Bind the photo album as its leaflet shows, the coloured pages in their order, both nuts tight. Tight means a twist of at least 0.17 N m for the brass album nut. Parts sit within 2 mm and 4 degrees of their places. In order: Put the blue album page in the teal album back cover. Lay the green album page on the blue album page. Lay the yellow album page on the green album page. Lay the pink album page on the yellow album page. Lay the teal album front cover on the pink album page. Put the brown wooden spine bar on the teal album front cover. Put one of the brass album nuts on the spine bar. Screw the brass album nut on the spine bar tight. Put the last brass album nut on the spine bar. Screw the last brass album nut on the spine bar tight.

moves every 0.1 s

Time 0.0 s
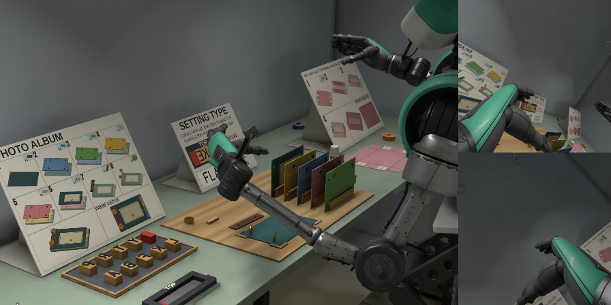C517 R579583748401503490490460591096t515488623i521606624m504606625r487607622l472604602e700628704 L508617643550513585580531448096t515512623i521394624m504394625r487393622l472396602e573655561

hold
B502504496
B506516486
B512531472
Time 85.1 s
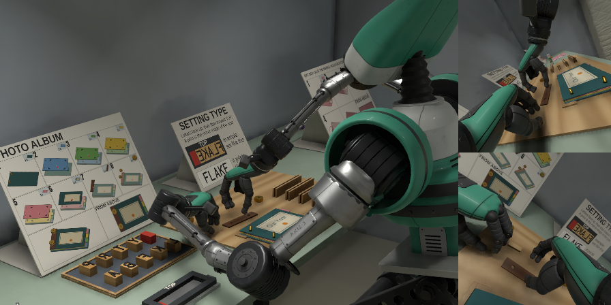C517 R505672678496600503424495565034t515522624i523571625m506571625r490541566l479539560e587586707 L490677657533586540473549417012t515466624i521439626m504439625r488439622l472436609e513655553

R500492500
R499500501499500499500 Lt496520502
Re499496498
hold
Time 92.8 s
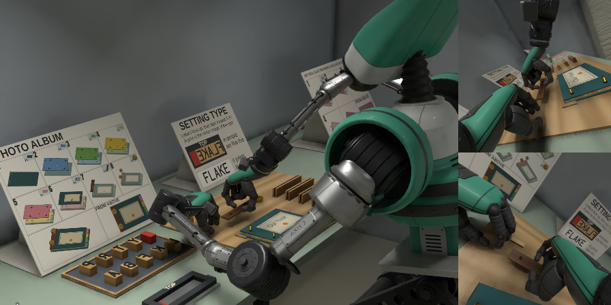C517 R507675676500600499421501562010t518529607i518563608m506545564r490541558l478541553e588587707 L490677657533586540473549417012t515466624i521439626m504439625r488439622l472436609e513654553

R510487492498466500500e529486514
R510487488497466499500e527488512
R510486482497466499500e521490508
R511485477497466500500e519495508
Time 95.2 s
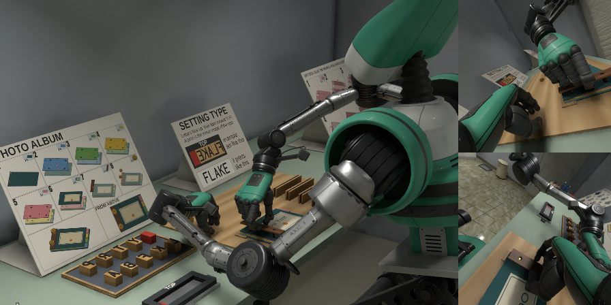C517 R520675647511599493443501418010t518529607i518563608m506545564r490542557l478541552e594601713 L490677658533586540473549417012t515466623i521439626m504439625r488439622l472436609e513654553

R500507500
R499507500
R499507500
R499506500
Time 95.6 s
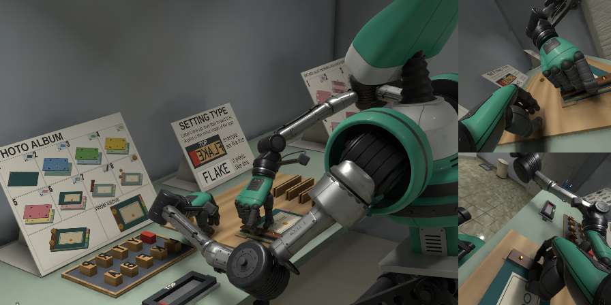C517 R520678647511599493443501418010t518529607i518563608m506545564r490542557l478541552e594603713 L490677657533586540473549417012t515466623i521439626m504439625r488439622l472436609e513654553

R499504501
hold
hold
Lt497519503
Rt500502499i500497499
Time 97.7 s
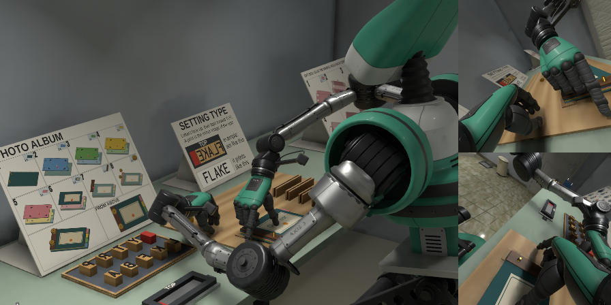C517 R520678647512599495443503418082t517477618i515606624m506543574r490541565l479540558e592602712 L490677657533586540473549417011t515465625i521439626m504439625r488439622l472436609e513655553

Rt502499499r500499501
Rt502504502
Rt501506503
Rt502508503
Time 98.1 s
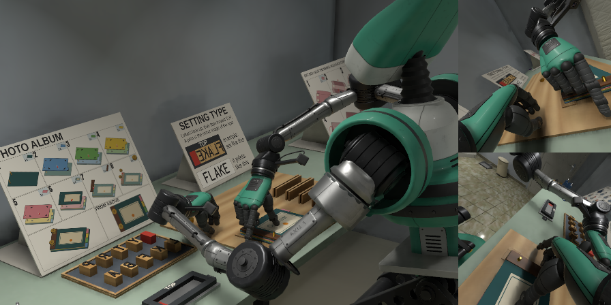C517 R520678647512599495443502418081t518478619i515606624m506543574r490540566l478539559e593602713 L490677657533586540473549417012t515466624i521439626m504439625r488439622l472436609e513654553

Rt502509504
Rt502510504
Rt501511505
Rt501513505
Rt501514505
Rt500514505
Rt500512504
Rt500510504
Rt500508503
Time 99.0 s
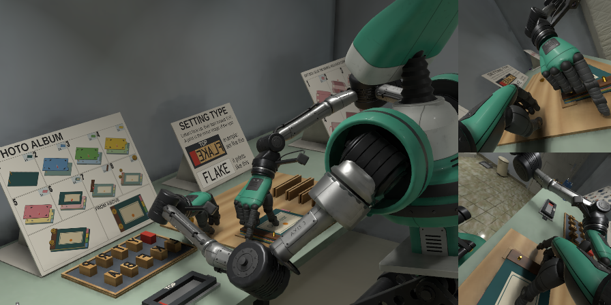C517 R520678647512599495443503418077t518482619i515606624m506543574r490540566l478539559e593602713 L490677657533586540473549417012t515467624i521439626m504439625r488439622l472436609e513654553

hold
Rt502506503
Rt501506503
Rt500504502
Rt499503501
hold
hold
Rt498504502
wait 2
Rt498504502
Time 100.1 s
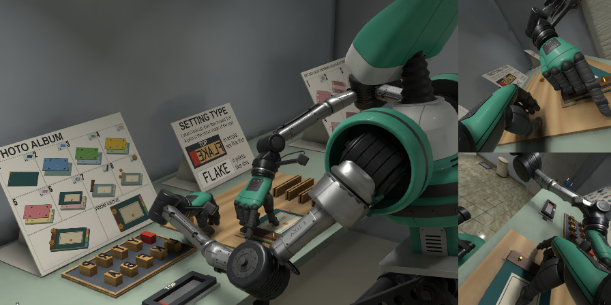C517 R520678647512599495442502418079t517480618i515606624m506543574r490540566l478539559e593602713 L490677657533586540473549417012t515466624i521439626m504439625r488439622l472436609e513654553

hold
Rt497504502
hold
hold
Rt496504502
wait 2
Rt496505502
hold
Rt495505502
hold
R500504501
R500502502t495505502
R500500502
R500494502498498501500t495504502
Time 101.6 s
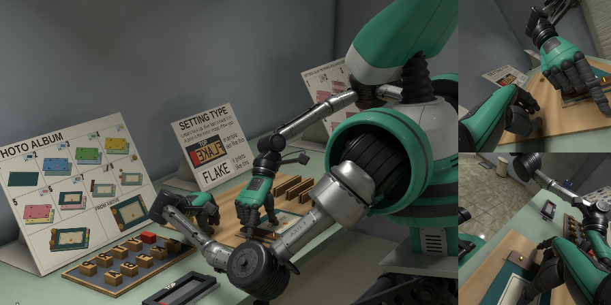C517 R520677647512599494442502418078t515482618i515606624m506543574r490540566l478539559e593602713 L490677657533586540473549417012t515466624i521439626m504439625r488439622l472436609e513654553

R501489503499495501500
R504488507499488501500t498502502
R507490511499481502500t503502503e504505502
R511494515499473502500t504502502e502508501
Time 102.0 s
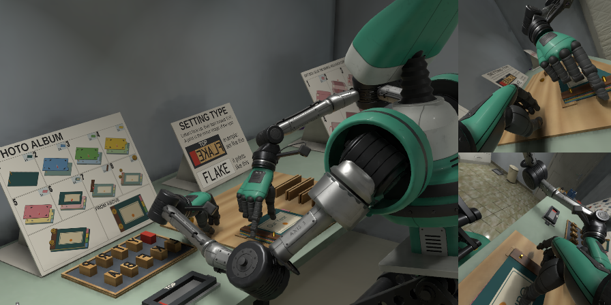C517 R522673649510599495455500411074t511486621i515606624m506543574r490540566l478539559e595603714 L490677657533586540473549417012t515466624i521439626m504439625r488439622l472436609e513654553

R513497518499468502500e500509500
R514499519499466502500t502501501e497509498
R514499520499466502500e495506497
R514498520500465503500e495503497
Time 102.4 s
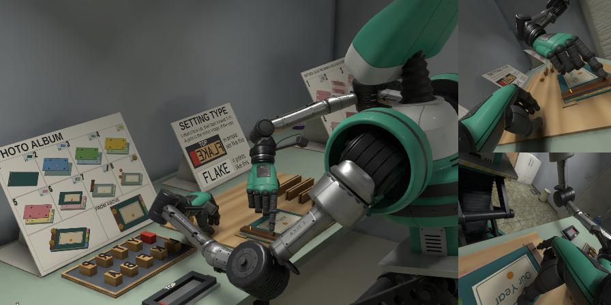C517 R528672657508600498499498400072t515488623i515606624m506543574r490540566l478539559e595606714 L490677658533586540473549417012t515467624i521439626m504439625r488439622l472436609e513654553

R514499520500465503500e493502496
R514499519500465502500e492500496
R514499519500466502500e492498496
R514499520500466502500e494498497
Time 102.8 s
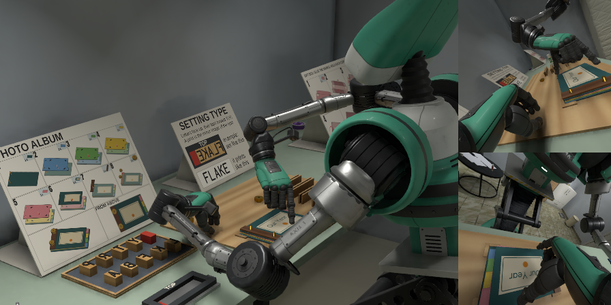C517 R533671665503600500546498411072t515488623i515606624m506543574r490540566l478539559e593606713 L490677657533586540473549417012t515466624i521439626m504439625r488439622l472436609e513655553

R514499520500466502500e495496497
R513501518501469502500 Lt496520502
R510503515501475502500
R506503509501485500500
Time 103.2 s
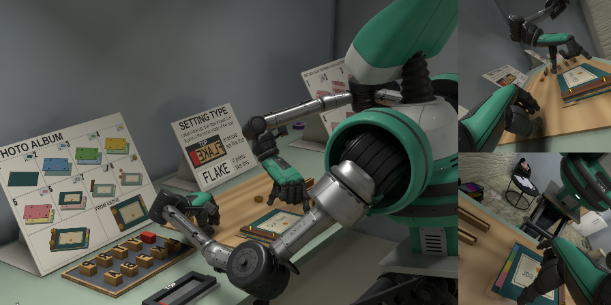C517 R538671671500600500576500435072t515488623i515606624m506543574r490540566l478539559e592605712 L490677658533586540473549417012t515466624i521439626m504439625r488439622l472436609e513654553

hold
hold
R498501500500500500500
hold
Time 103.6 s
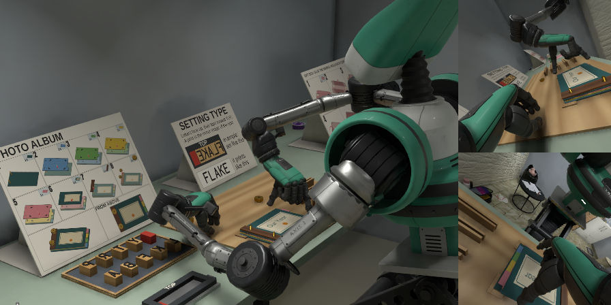C517 R539671673500600500582500443072t515488623i515606624m506543574r490540566l478539559e592605712 L490677657533586540473549417012t515466624i521439626m504439625r488439622l472436609e513654553

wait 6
Rt500499500i500501500m500500502
Rt500494497i502508496m499502511r500499504l501500502
Rt498486492i504515491m498526534r498509529l501500517
Rt500480488i505518489m498565538r496543547l497519540
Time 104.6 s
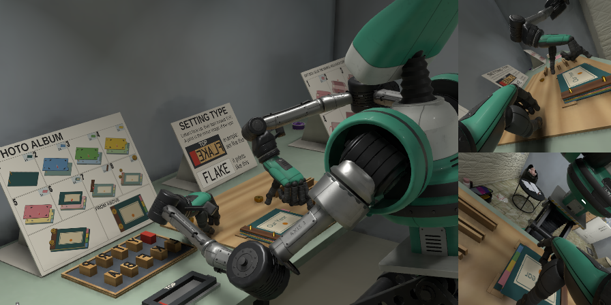C517 R539671673500600500582500443092t514478618i518616619m505555600r490542585l480538571e592605712 L490677657533586540473549417012t515466624i521439626m504439625r488439622l472436609e513654553

Rt500483487i504517487m499579520r494581535l492561538 Lt497519503
Rt500489491i502511491m500557501r496574511l490581509
Rt500496495i501505495r502548491l493565483
Rm500510495r503518491l499526484
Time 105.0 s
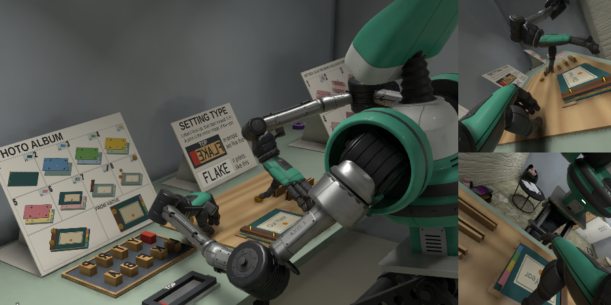C517 R539671673500600500582500443096t515464607i521629608m504625611r486625608l469620589e592605712 L490677657533586540473549417012t515466624i521439626m504439625r488439622l472436609e513654553

Ri500501499m500506497r503509495l501507492
R499503501t500505505i500492507m500496505r501496504l503495505
R499508501t500511508i500488509m500490509r500490509
R498512500t500507506i500497502m500499500r500493505l501498502
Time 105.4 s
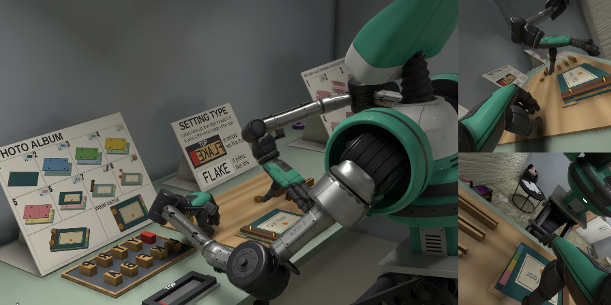C517 R539673673500600500582500442096t515469611i521623613m504624614r488624610l472617592e592606712 L490677657533586540473549417012t515466624i521439626m504439625r488439622l472436609e513654553

R497512500t500510506i500495502m500498500r500495504l500499501
R498511500t500499500i500497502m500496503 Lt496520502
R499510500t500499499m500496503r500498502
R499507500t500498499m500496503
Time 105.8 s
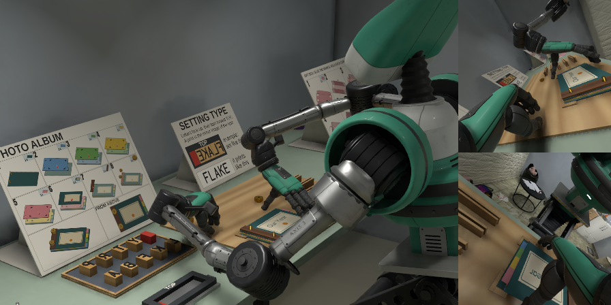C517 R539678673500600500582500443096t515473614i521618616m504620616r488619614l472616593e591608711 L490677657533586540473549417012t515466624i521439626m504439625r488439622l472436609e513654553

Rt500502501i501500500m499500500
Rt500509505i500495503m500497502
Rt500502501i500500501m500499501
Rt500504502i500498501
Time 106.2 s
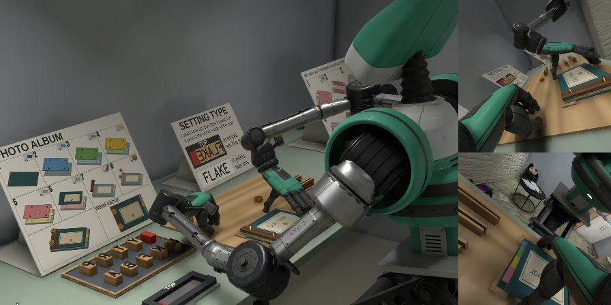C517 R539678673500600500582500443096t515478617i521616618m504618618r488619614l472616593e591609711 L490677657533586540473549417012t515466624i521439626m504439625r488439622l472436609e513654553

R499502501t500499500i500497502m500497503r500494504l500495504
R499504501t500507504i500494503m500491506
R499504500t500502502i500496503m500495504r500494503l500495504
Rt500502501i500500501m500495503r500494503l500496503
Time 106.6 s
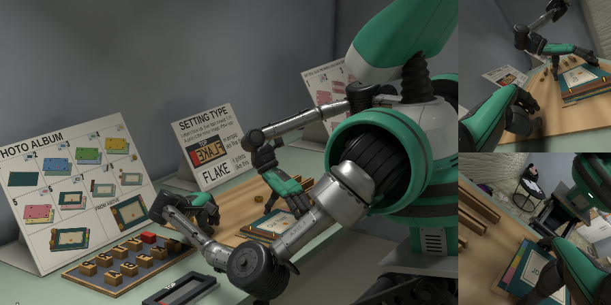C517 R539679673500600500582500443096t515481620i521613621m504612623r488612618l472608600e590609711 L490677657533586540473549417012t515466624i521439626m504439625r488439622l472436609e513654553

R499501500t500498498i500499500m500500499r500495503l499497502
Rt500503500i500497500m500498499
Rt500507502i500495501m500498500r500498501
Rr500497501
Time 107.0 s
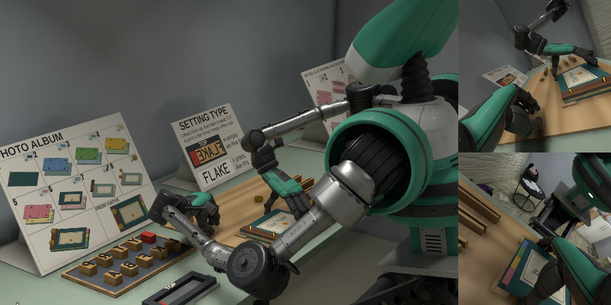C517 R539679673500600500582500443096t515483620i521611620m504611622r488610620l472606601e590609711 L490677657533586540473549417012t515466624i521439626m504439625r488439622l472436609e513654553

Rt500507502i500495502m500497501r500496501l500499501
Ri500494503m500496502
Rt499505501i500493503m500496501
Rt499503500i500497501m500498500r500498501 Lt497520503
Rt499500500i500500499m500500499r500501500l500501499
Rt500499500i500501499m500502499r500501499l500503498
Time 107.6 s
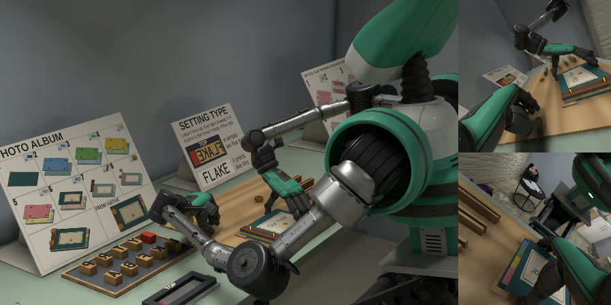C517 R539679673500600500582500443096t516484620i521612620m504611622r488611620l472604602e590609711 L490677657533586540473549417012t515466624i521439626m504439625r488439622l472436609e513654553

Rt500498499i500502499m500502499r500502499
Rt499498498i500502498m500503498r500502498
Rt500497498i500503498m500503498r500503498l500504497
Rt498496498i500503498m500505497r500505497l500506495
